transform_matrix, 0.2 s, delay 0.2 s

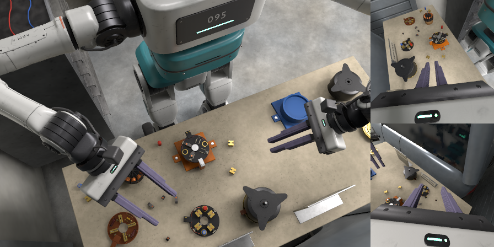R 479 -280 1111, 61 42 -67, 56 -83 0, 60. L 438 62 1002, -17 -62 -77, -96 27 0, 17. Base. Camera 572 -274 1788, -34 16 -93, 40 92 1
right matrix: 0.555 0.562 0.613 0.479 0.377 -0.827 0.417 -0.280 0.742 -0.001 -0.671 1.111; gripper: 0.060
left matrix: -0.204 -0.964 -0.171 0.438 -0.738 0.267 -0.619 0.062 0.643 0.000 -0.766 1.002; gripper: 0.017
base: 0.000 0.000 0.000

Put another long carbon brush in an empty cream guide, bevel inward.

right matrix: 0.596 0.541 0.593 0.461 0.383 -0.841 0.381 -0.292 0.705 0.000 -0.709 1.040; gripper: 0.026
